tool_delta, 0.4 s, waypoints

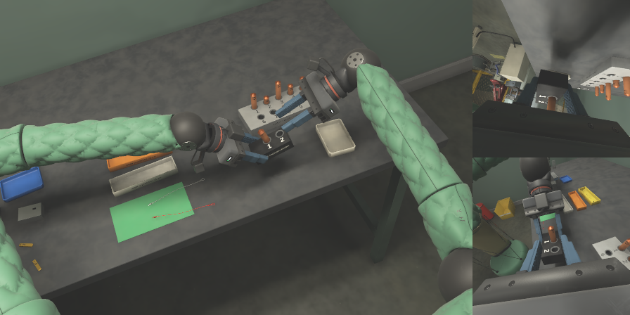R 33 858 773, -84 50 -23, -26 0 97, 38. L -34 933 747, 74 64 20, -26 0 97, 50. Camera 1043, -8 79 61, 100 10 0

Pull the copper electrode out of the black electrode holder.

R497500562499500501500 L499499499500499500490
